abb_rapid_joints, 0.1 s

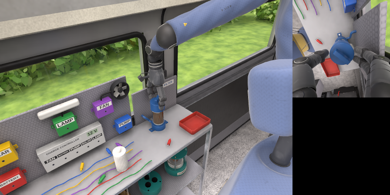R joints 162 16 -135 117 -42 52 -156, 588 -46 167, 0 0 -100, 95 -31 0, 75, tips 0 -49 177, 15 48 178, -15 48 178. Torso joints 356. Camera -15 420 676, 70 -47 -54, -59 -80 -7
MoveAbsJ [161.6,15.8,-135.2,117.1,-42.4,52.4,-156.2], vmax, fine, tool0;
g_MoveTo 74.8;
Set_thumb [0.0,-49.4,176.7];
Set_index [15.2,47.7,178.5];
Set_middle [-15.2,48.1,178.2];
Set_torso [356.0];

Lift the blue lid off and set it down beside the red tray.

MoveAbsJ [160.1,17.1,-132.9,116.8,-45.6,52.0,-151.5], vmax, fine, tool0;
g_MoveTo 76.1;
Set_thumb [0.0,-49.7,176.7];
Set_index [15.2,48.3,178.5];
Set_middle [-15.2,48.4,178.2];
